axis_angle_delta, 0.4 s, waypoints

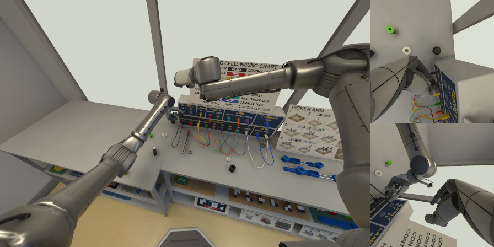R 734 -25 1191, 74 -17 -65, 24 97 2, 16, tips 15 28 134, 16 73 136, 7 47 80, -11 44 71. L 788 2 964, 29 -86 -42, -7 -46 89, 0, tips 17 -39 134, 17 -60 135, 7 -48 68, -11 -46 60. Base. Camera 140 -4 1500, 72 -2 -70, -3 -100 0

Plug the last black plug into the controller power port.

right position: 0.0 0.0 0.0; gripper: 1.6; thumb: 0.0 0.0 0.0; index: 0.0 0.0 0.0; middle: 0.0 0.0 0.0; ring: -0.1 0.0 -0.1
left position: 0.2 0.1 -0.2; rotation: 0.29 -0.42 0.86 0.3; thumb: 0.3 -1.5 -0.5; index: 0.3 1.5 -0.6; middle: 0.0 -0.1 -0.1; ring: 0.0 -0.1 0.0
base: 0.0 0.0 0.0
